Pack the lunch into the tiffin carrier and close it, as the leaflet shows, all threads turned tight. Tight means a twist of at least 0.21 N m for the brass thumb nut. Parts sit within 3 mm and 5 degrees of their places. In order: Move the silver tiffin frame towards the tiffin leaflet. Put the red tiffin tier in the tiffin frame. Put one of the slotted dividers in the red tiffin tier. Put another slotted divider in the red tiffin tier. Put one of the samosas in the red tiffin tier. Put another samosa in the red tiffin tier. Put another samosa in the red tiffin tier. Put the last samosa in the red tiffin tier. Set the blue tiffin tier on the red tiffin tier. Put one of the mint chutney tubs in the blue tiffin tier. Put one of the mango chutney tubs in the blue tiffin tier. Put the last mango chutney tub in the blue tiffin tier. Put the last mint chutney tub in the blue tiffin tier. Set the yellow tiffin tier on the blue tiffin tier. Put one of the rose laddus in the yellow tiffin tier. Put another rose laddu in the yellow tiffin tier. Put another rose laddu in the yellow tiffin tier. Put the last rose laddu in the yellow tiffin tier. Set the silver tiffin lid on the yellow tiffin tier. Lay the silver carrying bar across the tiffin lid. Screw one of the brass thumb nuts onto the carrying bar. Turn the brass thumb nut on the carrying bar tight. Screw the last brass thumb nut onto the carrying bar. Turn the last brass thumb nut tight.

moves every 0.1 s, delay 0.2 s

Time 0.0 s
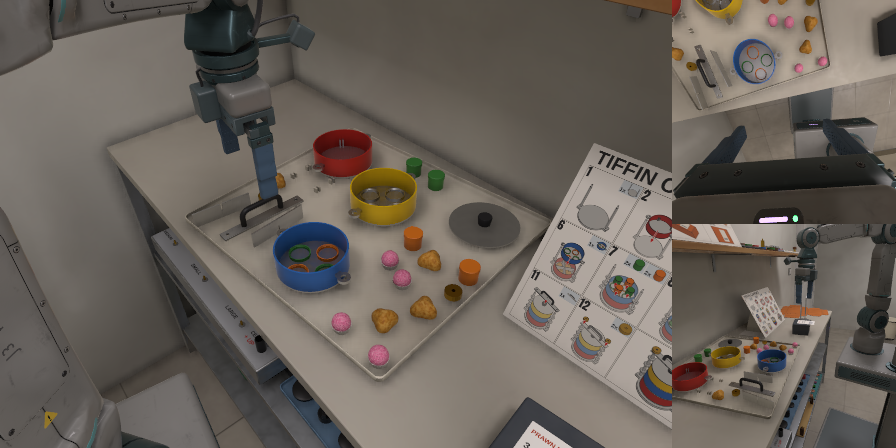C539 R468591385500600501552501415110e444522300

hold
B497500500
B489500500
B478500500
B467500500
B457500500
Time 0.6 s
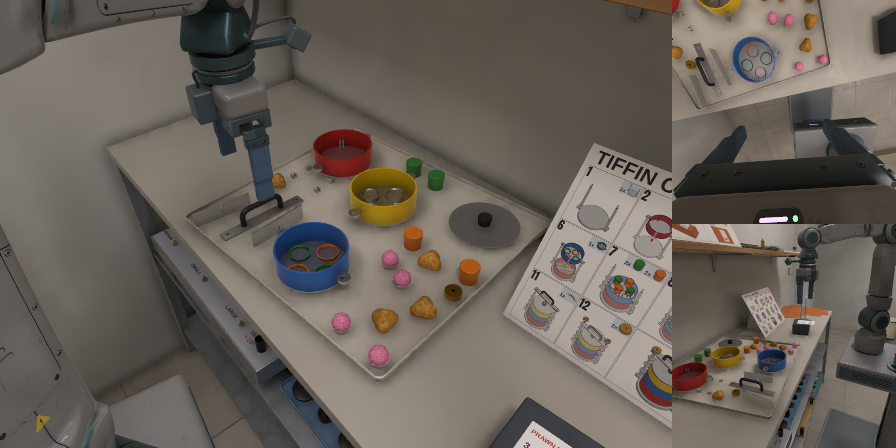C539 R466591384499600500552501415110e442522299

B449500500
B442500500
B437500500
B434500500
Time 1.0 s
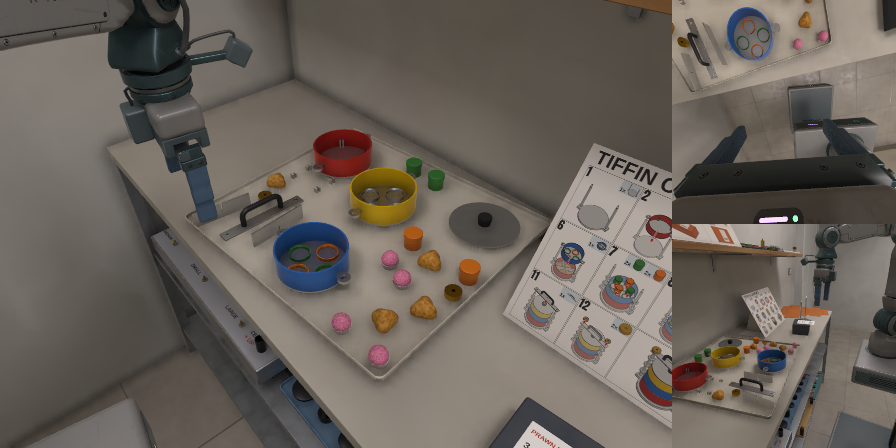C539 R449591373499600500552501415110e427522290

B433500500
B434500500
B437500500
B442500500
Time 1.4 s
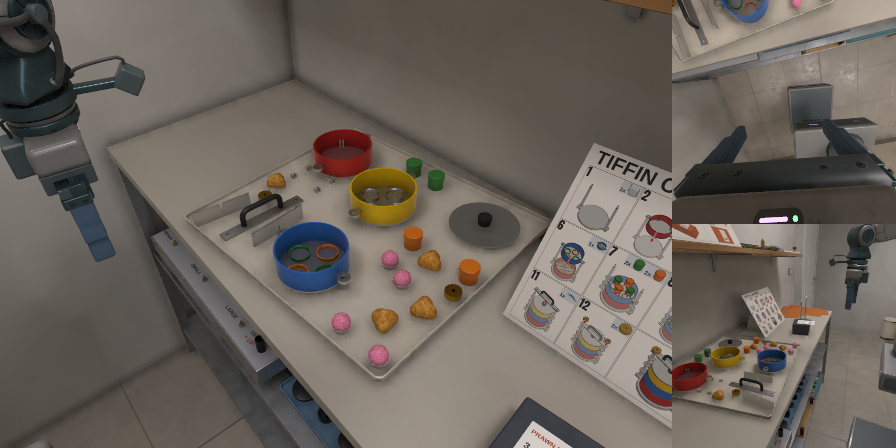C539 R424591359500600501552501415110e403522276

B448500499
B455500499
B464500500
B474500500
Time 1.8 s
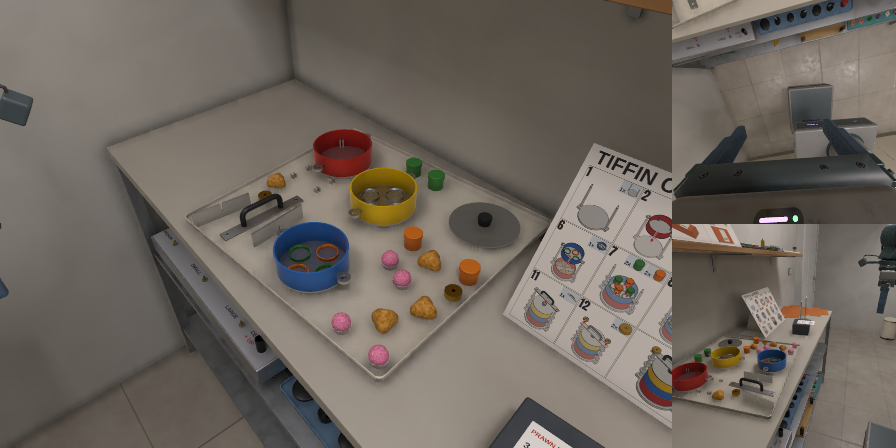C539 R403591346500600501552501415110e381522262

B485500500
B495500502
B501500508
B503500520
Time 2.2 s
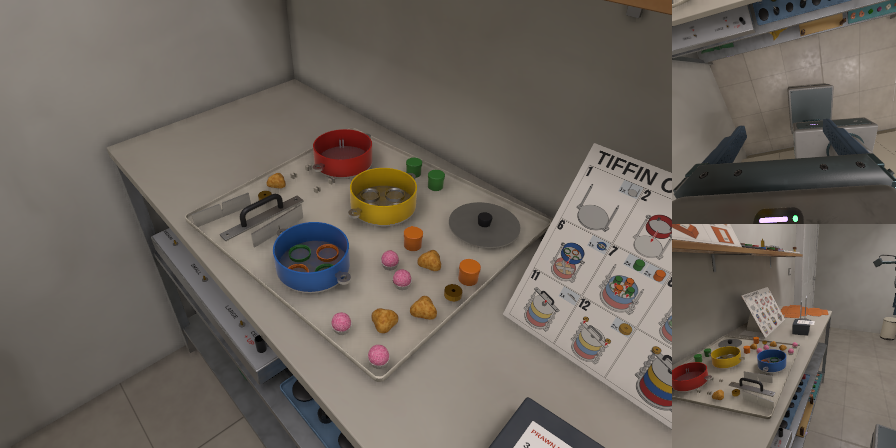C539 R394591341500600501552501415110e371522256

B504500533
B505500544
R499500500 B506500553
B506500561
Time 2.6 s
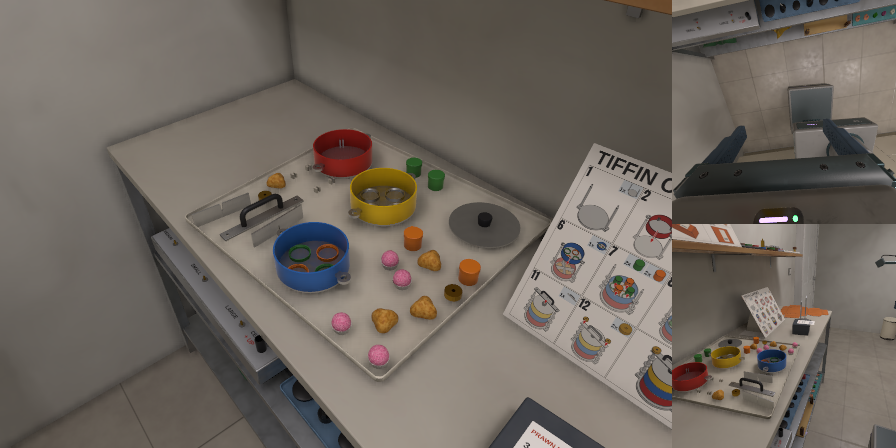C539 R389591344499600501558501418110e371522257

R499500500 B507501568
B508501573
B508501577
B508501579
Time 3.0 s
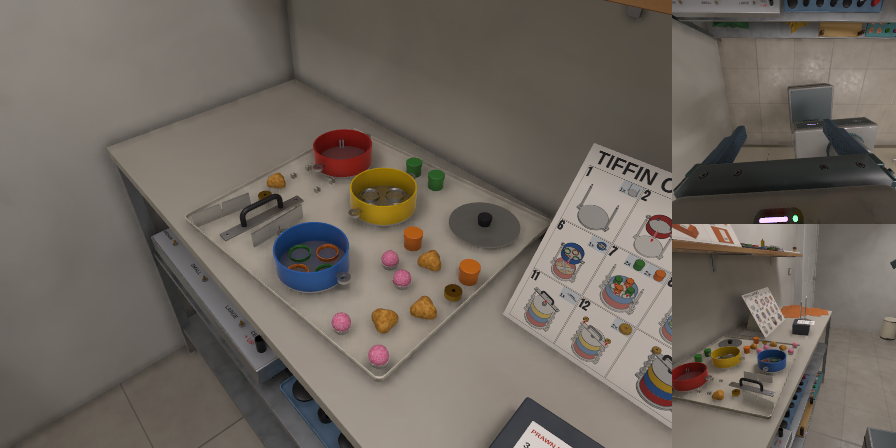C539 R372591350499600500572501431110e371522261

B509501579
B509501578
B508501574
B507501569
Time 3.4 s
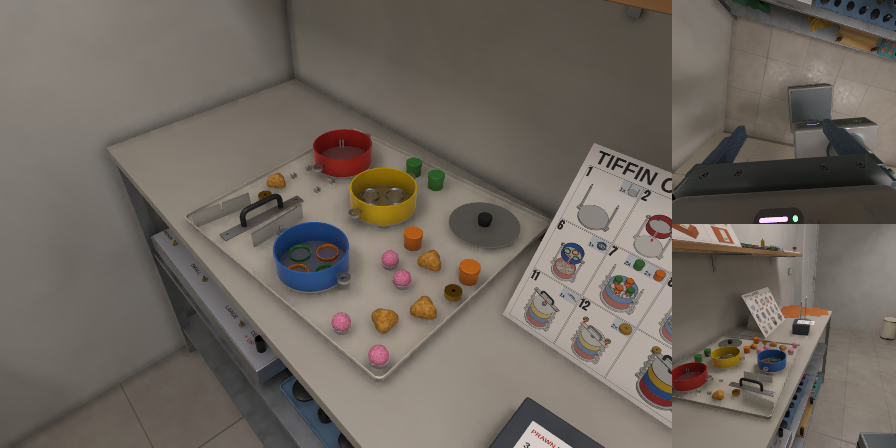C539 R350591353499600500586501449110e370522266

B506501562
B506501554
B505501544
B504500534
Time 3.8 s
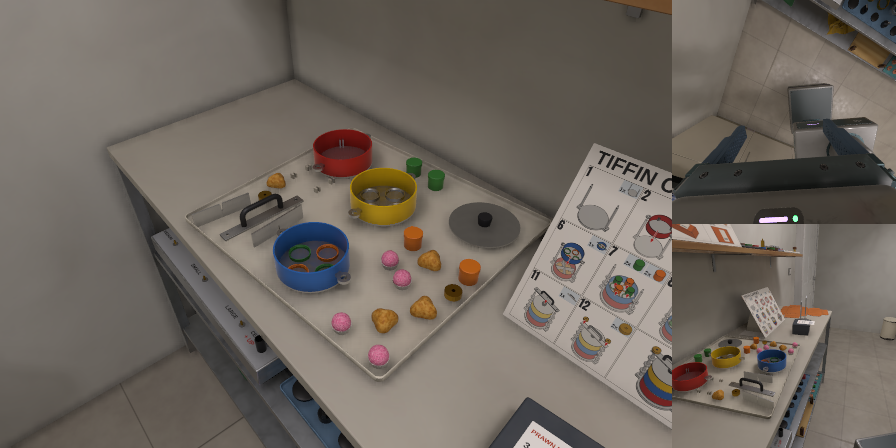C539 R331591351499600500595501468110e367522270

B502500523
R501500500 B501500512
B503500500
B510500490
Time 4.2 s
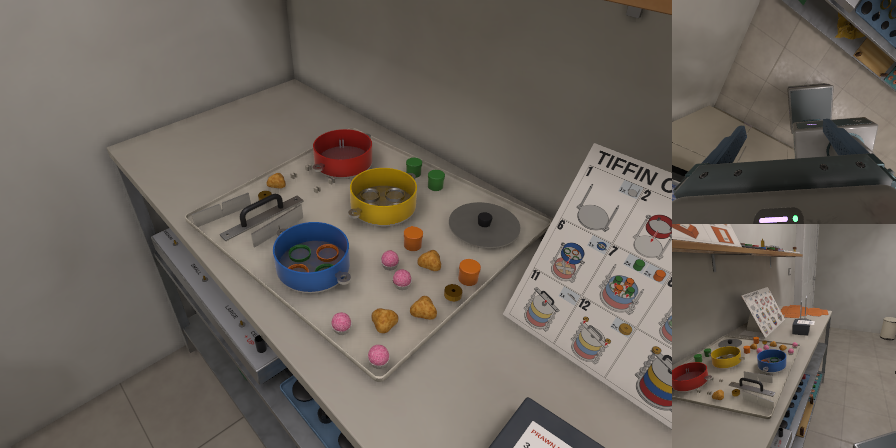C539 R323591349499600500597501477110e366522272

R501500501 B520500479
B530499469
R502500502 B539499459
B548498452
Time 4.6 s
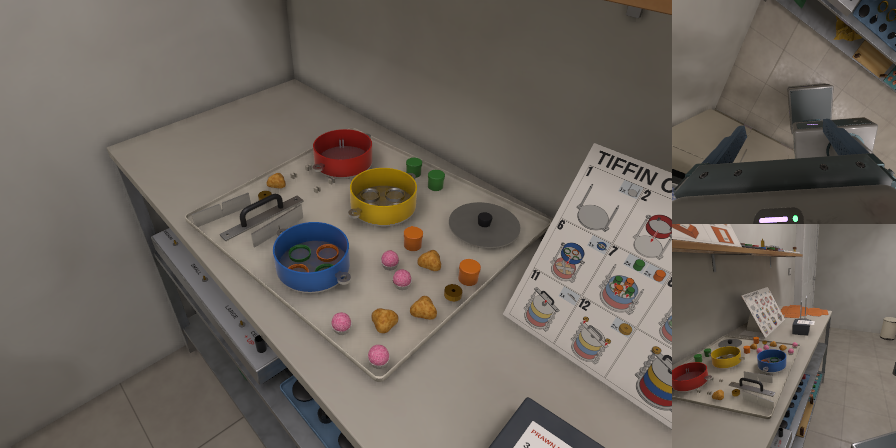C539 R327591356499600500596501474110e367522276

B555497446
B560497440
R501500501 B564496438
B567496435
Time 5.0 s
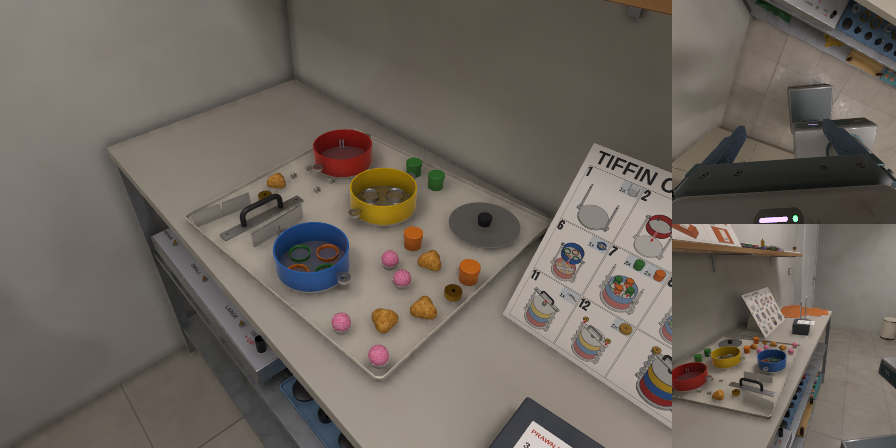C539 R349591381499600500592501460110e376522295

B568495433
B568495434
B567495437
B563496442
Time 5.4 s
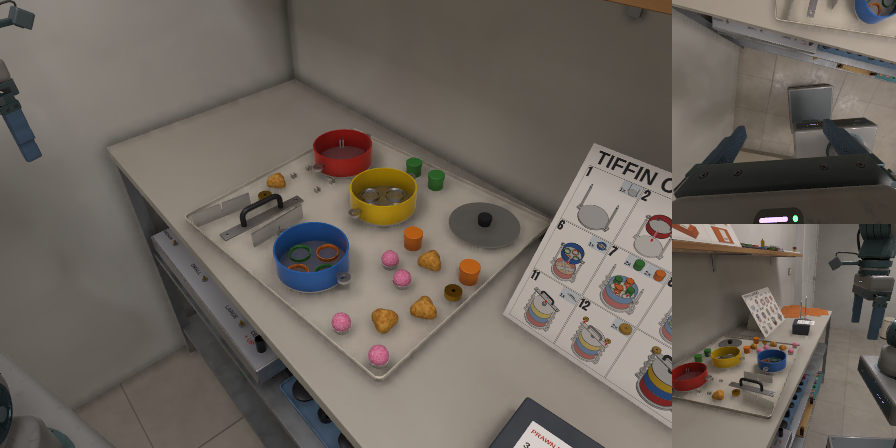C539 R383591409499600500582501443110e393522319

B558496447
B552497452
B545498459
B536498468
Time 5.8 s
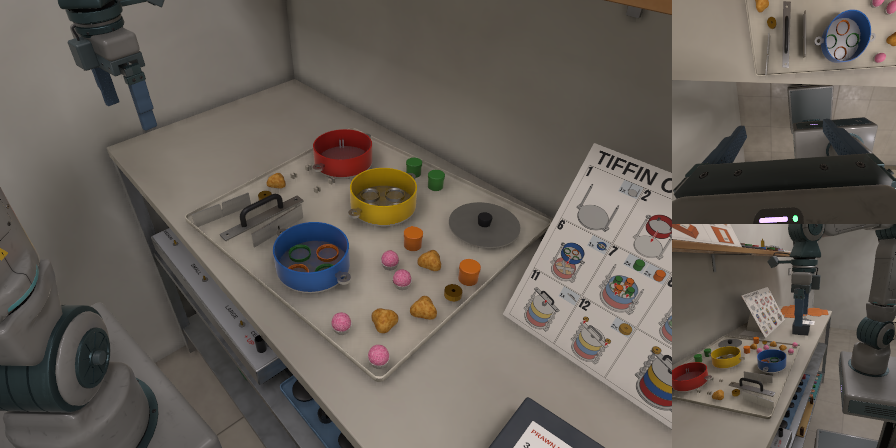C539 R419591428499600500570501429110e413522339

B527498475
B517499485
R498500499 B507499495
hold
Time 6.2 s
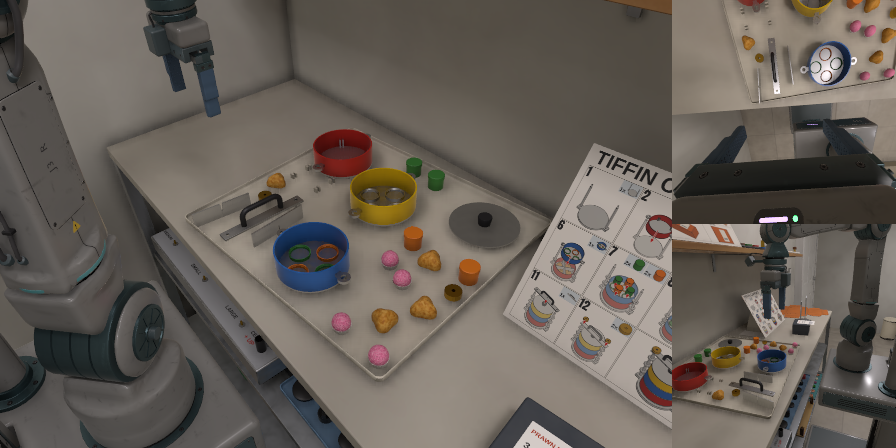C539 R440591436499600500563501423110e427522349

hold
hold
hold
hold
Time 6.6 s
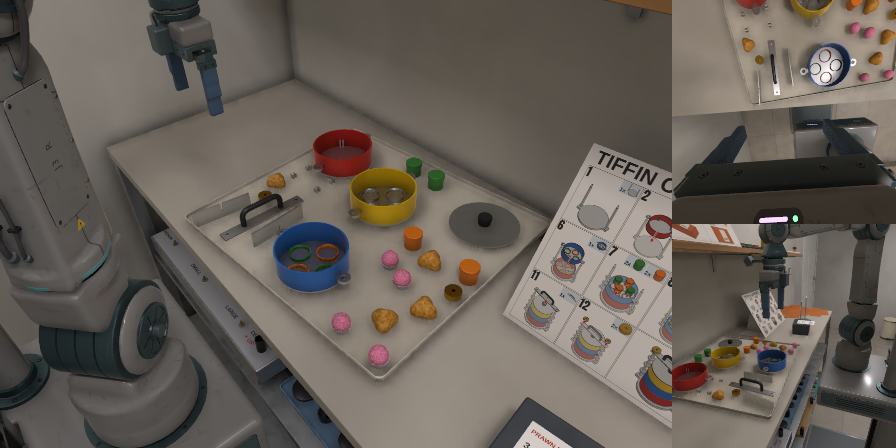C539 R440591437499600500563501423110e428522349

hold
hold
hold
hold
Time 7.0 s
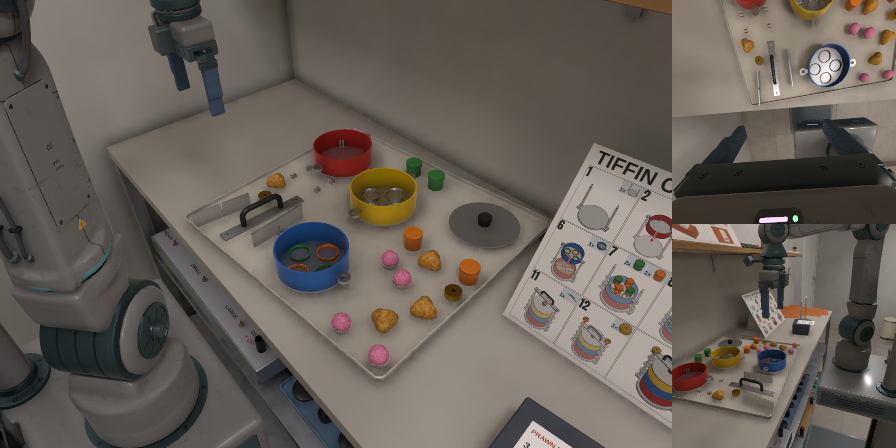C539 R440591437499600500563501422110e428522349

R505502494500500500460 B500500500
R513505487500500500460
R524507476500501500460
R533508466499501501486
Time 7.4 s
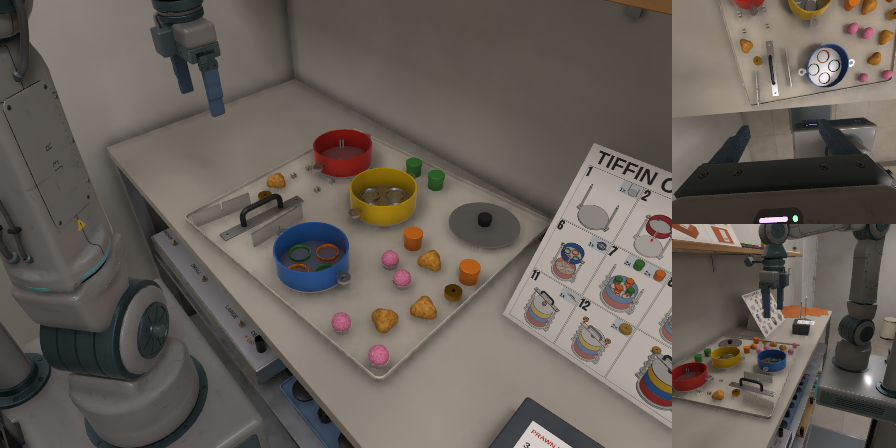C539 R442592435500600500563501422083e428522349

R539508458499501501500
R542508455
R543509453500501499500
R543510453
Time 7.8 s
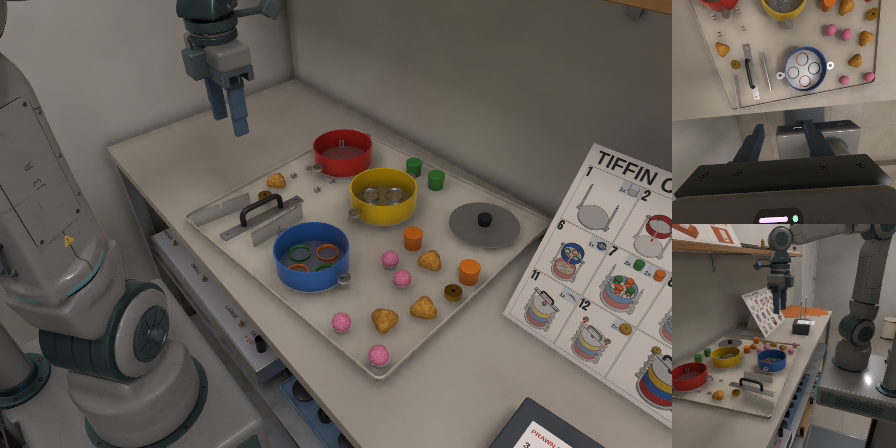C539 R457595420498600500562501421056e427522340

R543510453
R544510454
R544510454
R544510454500500499500e503500497
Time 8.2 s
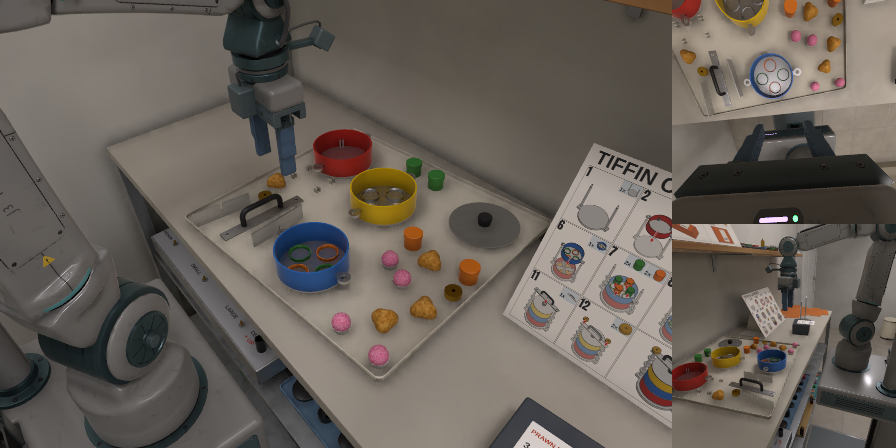C539 R476600400499600500561501421056e425523331

R544510454e506500501
R545511454
R545511454500500500500
R544511455
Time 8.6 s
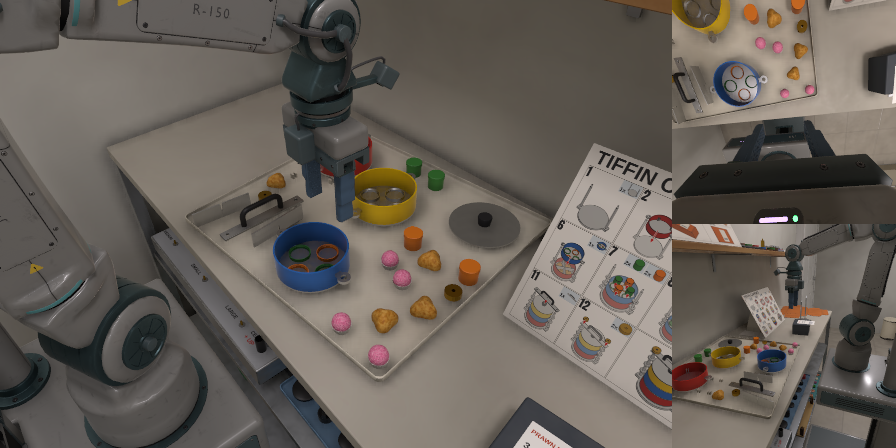C539 R495604380500600501561501421056e425523330

R544511454499500500500
R544511454499500500500
R544511454499500501500
R544511453
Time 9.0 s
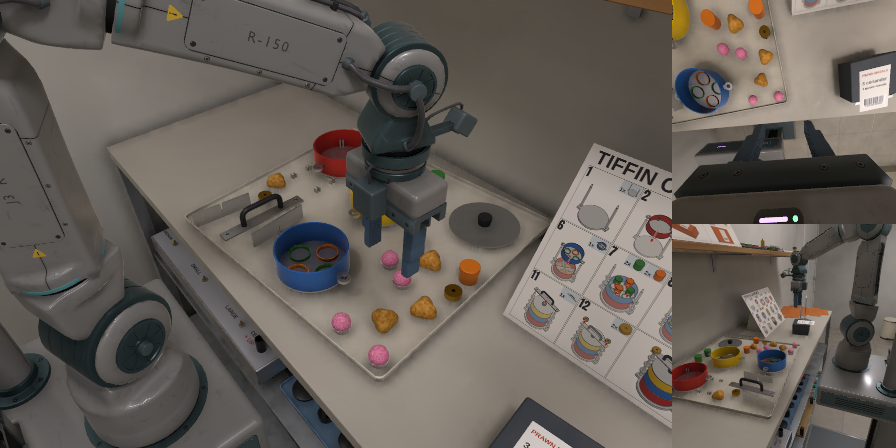C539 R514609360499600501561502421056e432522340

R543512453
R542512452
R542513451
R541514450
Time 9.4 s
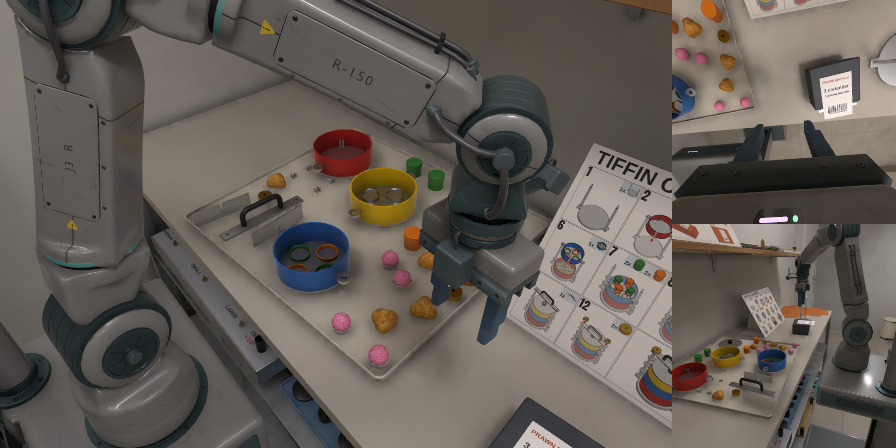C539 R533614340498600501561502421056e450526357

R540514450499500499500
R540514450
R542515452499501498500e551532482
R543516454e548535478
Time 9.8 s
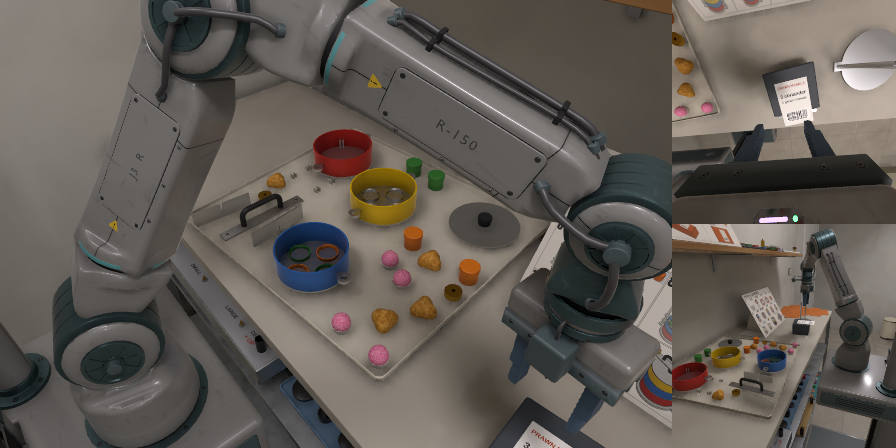C539 R550620318498600500561501421056e474535359

R543515462e543535475
R542513472500499498500e536534475
R538511486500498498500
R534508497500498499500
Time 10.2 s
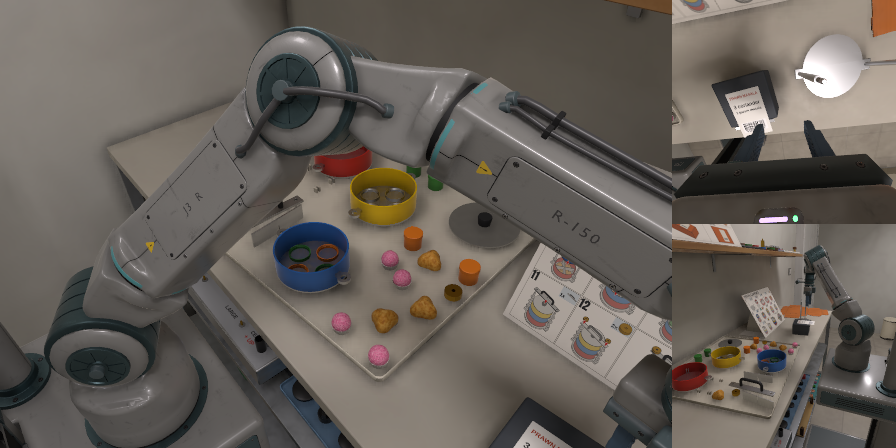C539 R568626299499600499561500421056e495550350

R531505507500498499500
R527504512500498499500
R518502512
R510501509500499500500
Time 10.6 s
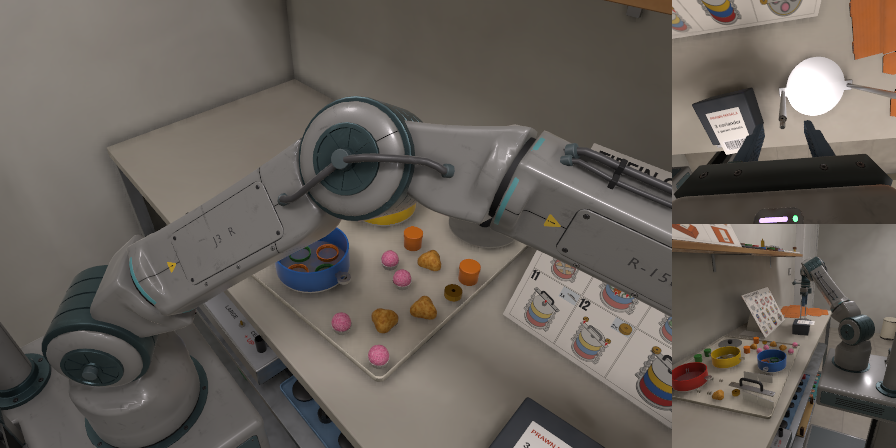C539 R582629299500600500563500423056e505562343

R504501504
R502500501
hold
hold
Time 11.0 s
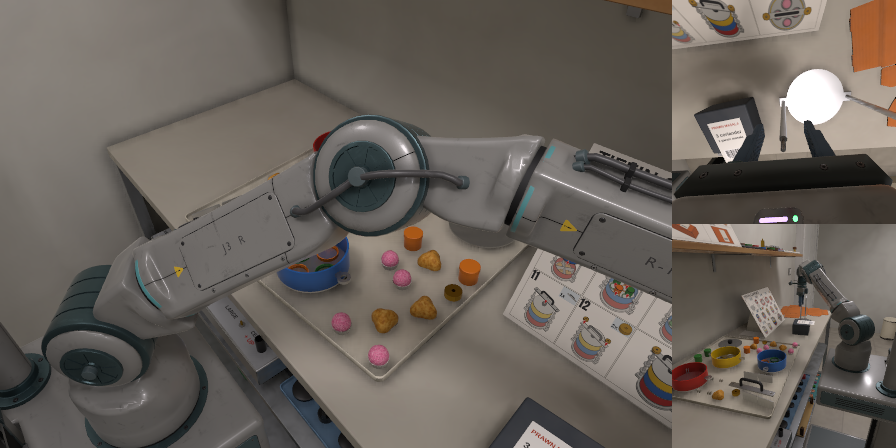C539 R586630302500600500564500424056e508566343

R499505500501500500474
R499510500
R499514500
R499515501500499499500
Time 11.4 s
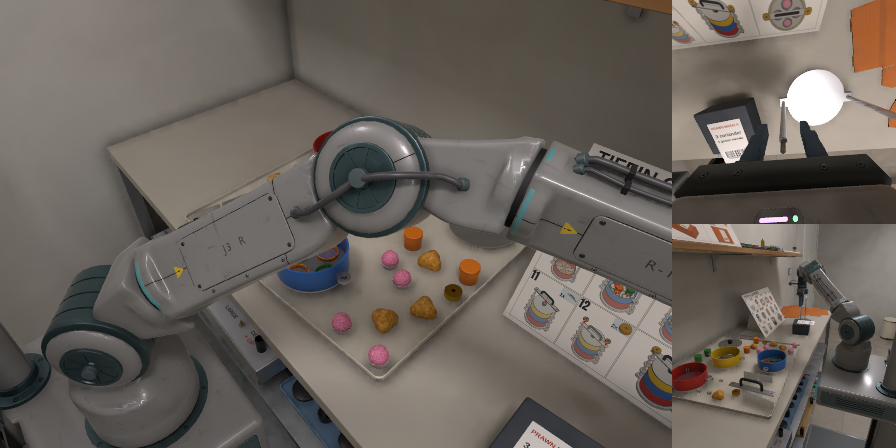C539 R586631302500600500564500423032e508566342

R500512501
R500507501
R500503500
hold
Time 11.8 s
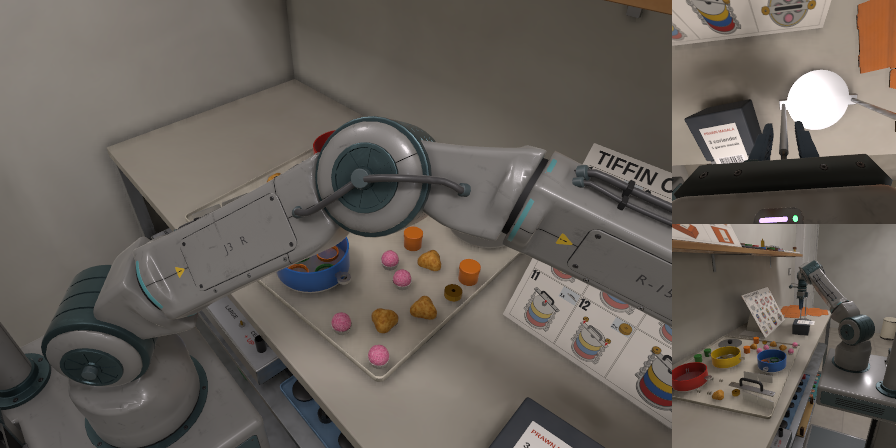C539 R586636302501600501565500424030e508566343

R499500500500500500470
hold
R500500500
hold
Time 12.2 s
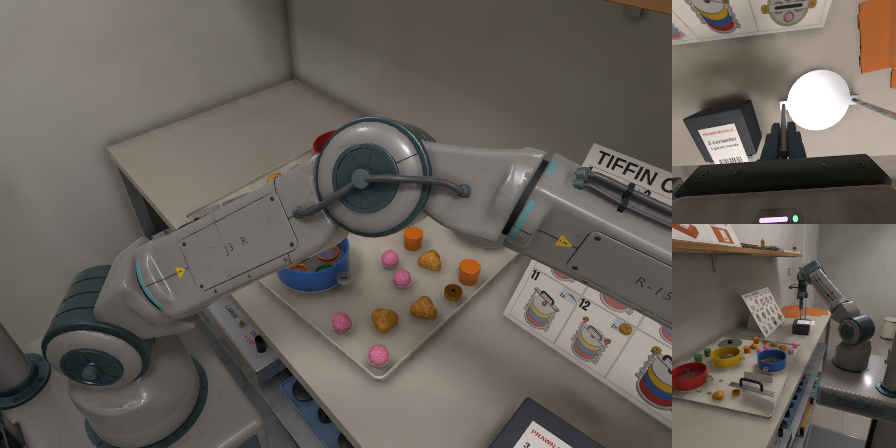C539 R585637302501600501565500424010e508566343

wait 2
R500496500
R500490500499500499500
R499480502499502498500
R498470505497504497500
R497461510496507496500
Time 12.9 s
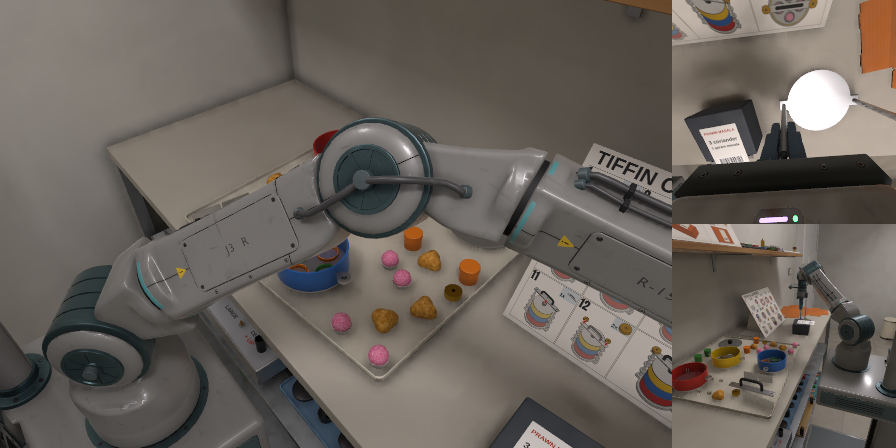C539 R585636302500600501565501424010e508566343

R495459516497509497500e488482519
R493462519498510498500e488483520
R493465520497510498500e486483519
R491467522497512498500e484482519
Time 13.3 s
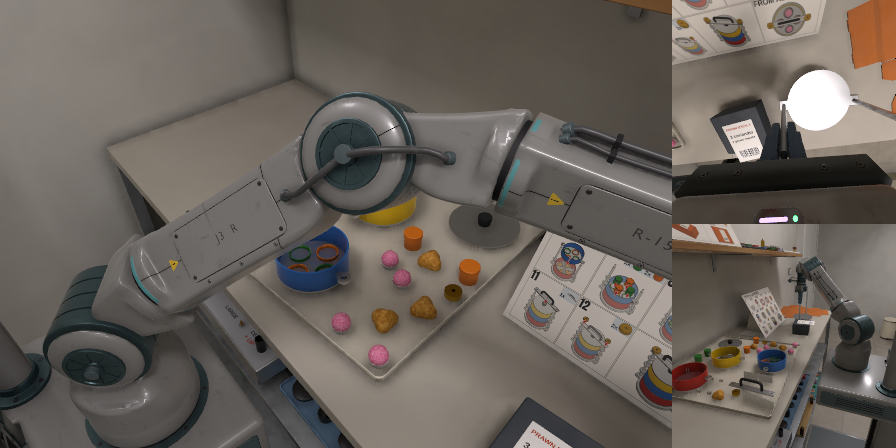C539 R584623307501600501557501418010e504561346

R488471524497514498500
R485478528497517499500
R483483530498520499500
R482485531498521499500
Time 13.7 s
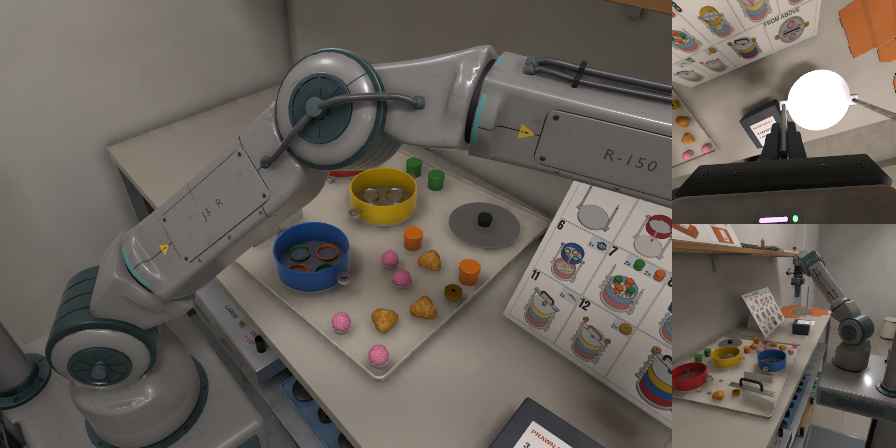C539 R580611317501600501541500409010e499554353

R481485531497522500500
R482485531497522500500
R482483531497522500500
R482481529497523500500
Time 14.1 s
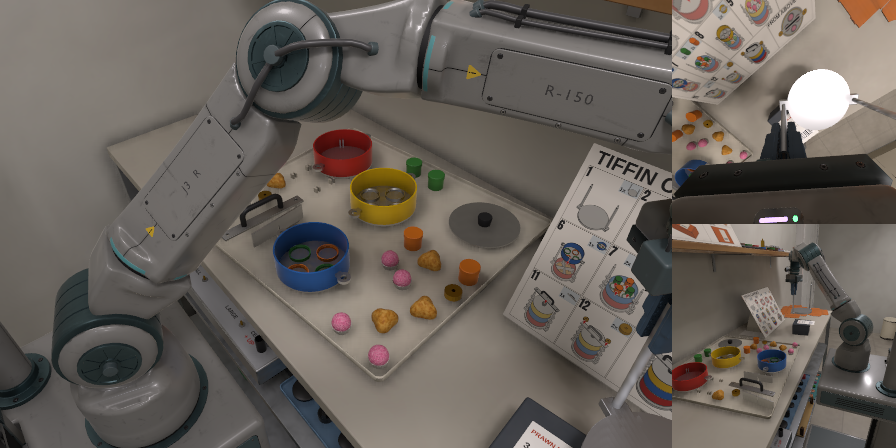C539 R572605330501600501511501401010e490547363

R481480528497523501500e480493523
R481480529498522501500
R481481529498522501500
R480482529498522501500
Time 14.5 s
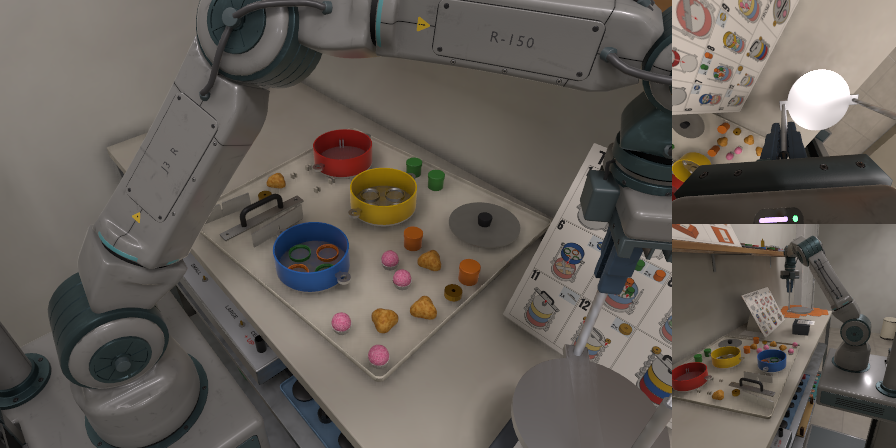C539 R564599343501600500476501403010e480542372

R480485529497521502500
R482491529498518502500
R485496527498514502500
R488503524498510502500e489502517
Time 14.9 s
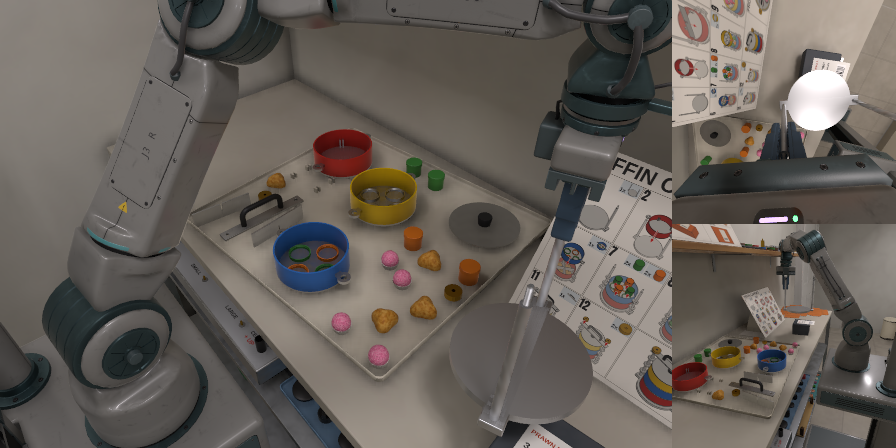C539 R556592356501600500446501416010e470539378

R491508522498506502500
R495515522497501503500
R498520521497498503500
R501525519497495502500
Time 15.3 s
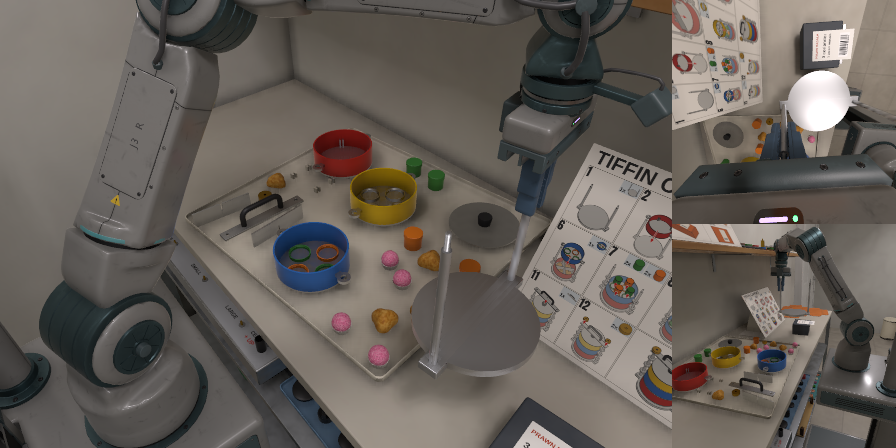C539 R551595367501600501433502426010e464538384

R503528518498492502500
R504529515497490503500
R506531513497489503500e513515514
R507531511497488502500e513515512
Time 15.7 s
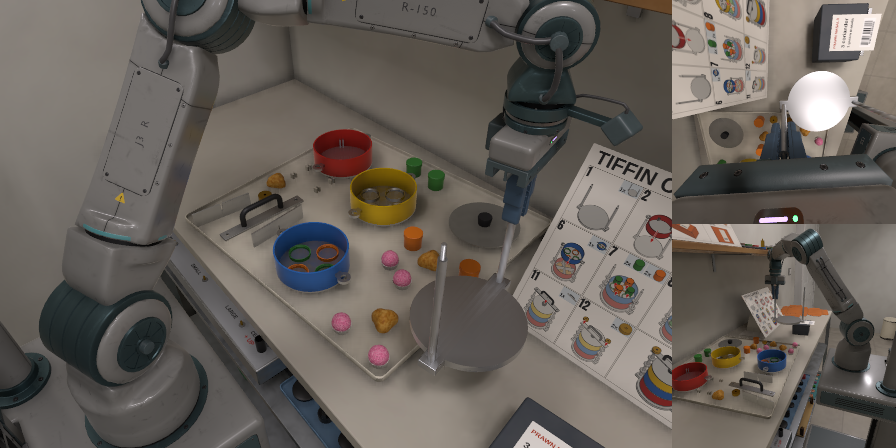C539 R551606376501600501438501421010e464540389

R507530508497487502500e514514510
R507526505497488502500e514513508
R505521504497490502500e512512507
R503514503497493502500
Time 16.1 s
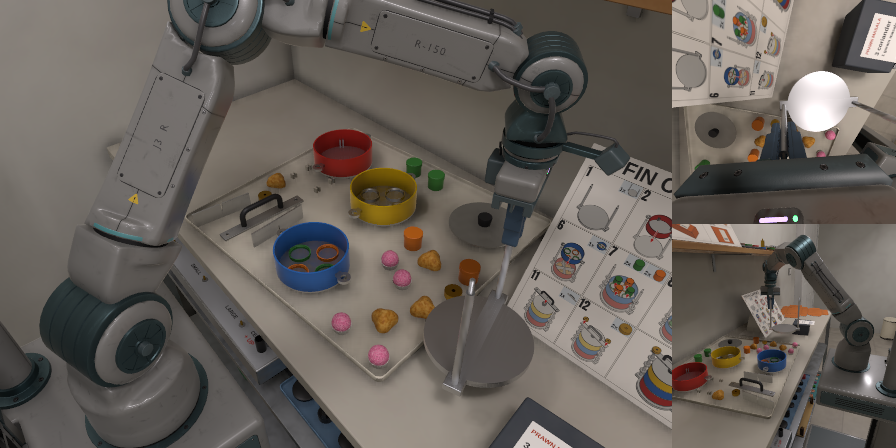C539 R555621382501600500454501411010e468545393

R501506501497496502500
R500500500
hold
hold
